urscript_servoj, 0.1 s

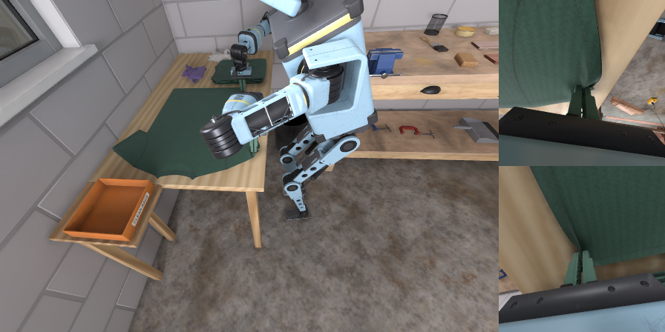R joints 69 75 -66 132 -112 82 -27, 336 -333 814, 0 -1 -100, 99 -13 0, 5. L joints 108 30 -114 137 -110 96 13, 283 179 817, 4 33 -94, -99 13 0, 4. Torso joints 415. Base. Camera 256 821 1481, 6 -63 -77, -100 1 -8
servoj([1.2111, 1.3177, -1.1454, 2.3111, -1.9561, 1.4384, -0.4625]) # right
rq_move(243) # right
servoj([1.8864, 0.5275, -1.9828, 2.3974, -1.9283, 1.6737, 0.2339]) # left
rq_move(246) # left
set_torso([0.415])
set_base([0.000, 0.000, 0.0000])

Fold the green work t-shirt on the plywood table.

servoj([1.2346, 1.3138, -1.1274, 2.3012, -1.9138, 1.4690, -0.4773]) # right
rq_move(240) # right
servoj([1.9254, 0.5604, -1.9400, 2.4119, -1.8823, 1.6681, 0.1980]) # left
rq_move(240) # left
